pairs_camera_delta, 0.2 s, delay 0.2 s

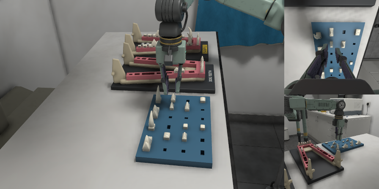R 94 -24 867, 7 85 52, 98 4 -20, 22. Camera 538, -7 -85 -52

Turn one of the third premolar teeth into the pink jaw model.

position x=+2 y=+33 z=+20 rotation rx=-0.1 ry=-0.1 rz=+0.0
